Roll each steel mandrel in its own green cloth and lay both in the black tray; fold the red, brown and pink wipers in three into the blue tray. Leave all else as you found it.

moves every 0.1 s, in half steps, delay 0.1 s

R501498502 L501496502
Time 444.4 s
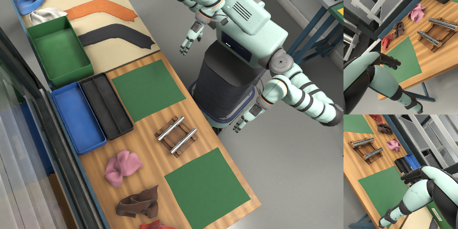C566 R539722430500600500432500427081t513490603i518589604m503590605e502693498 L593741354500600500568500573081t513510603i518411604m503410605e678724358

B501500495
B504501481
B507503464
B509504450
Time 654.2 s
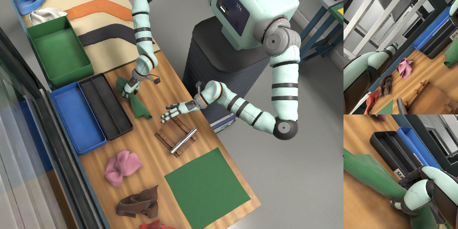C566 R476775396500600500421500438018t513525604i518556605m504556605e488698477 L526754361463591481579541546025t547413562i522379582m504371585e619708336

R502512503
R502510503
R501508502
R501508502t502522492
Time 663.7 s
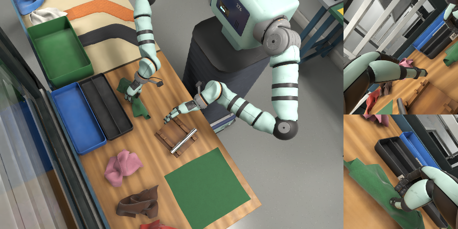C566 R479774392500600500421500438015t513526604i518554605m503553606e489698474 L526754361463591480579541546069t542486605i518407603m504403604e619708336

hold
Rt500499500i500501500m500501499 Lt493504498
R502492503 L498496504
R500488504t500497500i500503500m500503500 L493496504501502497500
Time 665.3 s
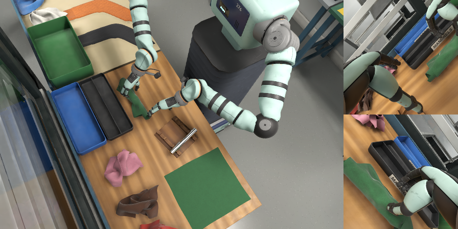C566 R476767396500600497426498433039t512514604i518565605m503566605e484693482 L507757369476597496589523539081t513511603i518411604m504410606e599708338

R485496523493488500500t500496500i500504500m500504500 L456510524507504491500
R491494520495490499500m500502500 L460508523505504492500
R494494513496492500500t500497500i500503500m500503500 L467510519504504495500
R496498509497494499500t500497500 L472510516502504496500t500498501i500502501m500502500
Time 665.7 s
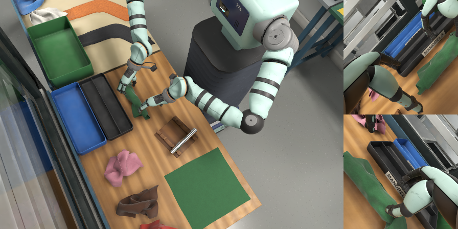C566 R472767401501600492432495427047t512509604i518569605m503570605e482693489 L497760375483599502592515537081t513511603i518411604m504410606e588709341

R497498507497494499500i500502500m500503500 L476510514501502497500
R497498507497494499500t501498500i500502500 L479508515501502497500t500496501i500503501m500503500
R499498505498496501500t501498500i500502500m500502500 L480508514502502496500t500495502i500501501m499500500
R499498505498496501500t500498500i500502500m500502500 L481510511502502496500t500490502i500504501m500501500
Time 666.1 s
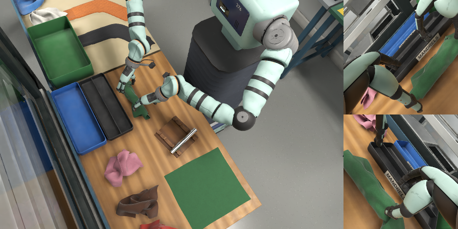C566 R471767402502599490435494424053t512507604i518572605m503572605e481693492 L491763378486599504593511535081t513509604i518413605m504412606e582710345

R499498505498496501500 L483510510501502497500t500496500i500504500m500504499
R500500504497496499500t500498500i500502500 L486508511499502498500t500498500i500502500m500504500
L489508509t500499499i500499499m500505500
R501500502 L494508506t500497499i500501498m500505500
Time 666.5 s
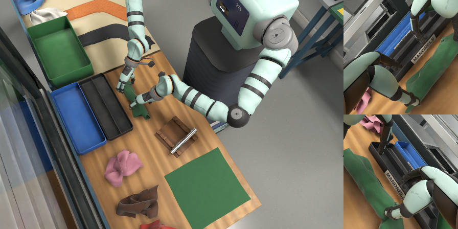C566 R471767402502599489438492422057t513505604i518574605m503574605e481693493 L487766380489599505594509534071t513502605i517420607m504416605e578711348

L498506504i500502498m500505500
R501498502 L499502503500500500500t500499500i500496499m500501500
Lt500491500i500501500m500505500
Lt499500500i500502499m500502500
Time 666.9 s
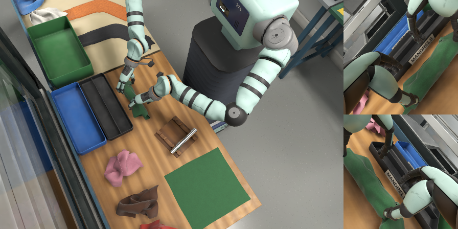C566 R471768403502599488438492422058t513504604i518575605m503574605e481693493 L486768381489599505594508534066t513499604i517421606m504421605e576712349

Li500503499m500501500
Lt500504500
Lt500502500
hold
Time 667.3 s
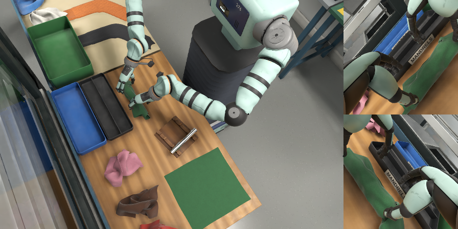C566 R471767403502599488438492422058t513504604i518575605m503574605e481693493 L486768381489599505594508534064t513499604i517422605m504423605e576712349

R503496501
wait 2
R503498501t500501500i500499500 L502498499
R503502501t500500501i499500500 L502500499
R504506500501498502500m500501500 L502504499t500501500m500499500
R504510500t500499500i500501500 L500510500502502499500
R504514500 L499516498t500501500i500499500
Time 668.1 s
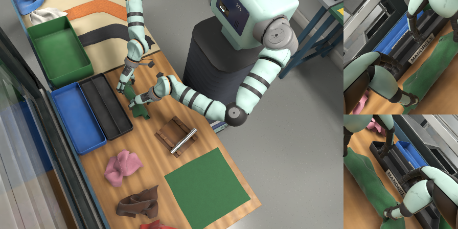C566 R471768402502599489438492422058t513504605i517575605m503574605e481694493 L486768381489599505594508534064t513499604i517422605m504422605e577713349

R504520500498500501500e505512492 L499518498
R504522500 L501520502
R504524502 L501524502e495508508
R502524503 L503524501
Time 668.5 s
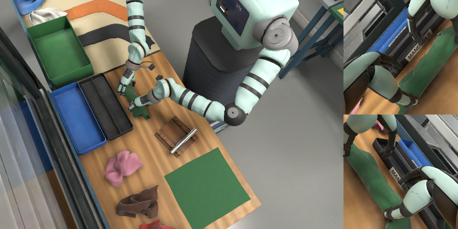C566 R471773402501599488438492422059t513503604i518575605m503575605e482697492 L486773380490599506594508533065t512500604i517422605m504422605e576715350

R501520502 L503520501
R501516502 L501516502
R501512502 L501512502
R503508501 L501508502
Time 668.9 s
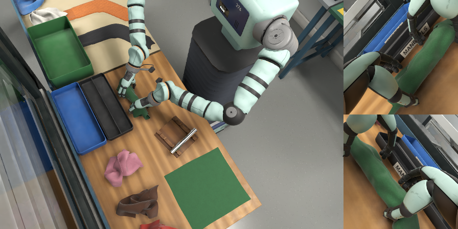C566 R471778402501599488438492422059t513503604i518575605m503575605e484701491 L486778380490599506594508533066t512500604i517422605m504422605e576716352

R503504501
hold
hold
Rt500504500i500498500m500499500 L503500501t500497500i500502500m500501500
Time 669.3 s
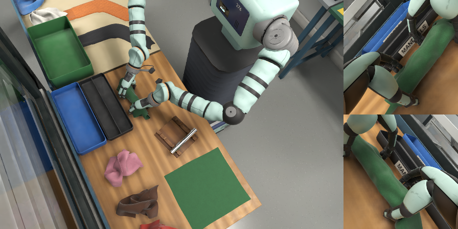C566 R471780402501599488438492422059t512503604i518575605m503575605e484702491 L486780380490599506594508533065t512500604i517422605m504422605e576717352

R502500503t501509500i500494500m500497500 L504500502t501491501i500506501m500503500
Rt501516500i500490500m500495500 L505500501t501484500i500511501m500506500
Rt501517499i500490500m500494500 L504500502t501483500i500510500m500506500
R501500502t501520497i500487499m500491499 L504502502498498501500t501480498i500511499m500507499
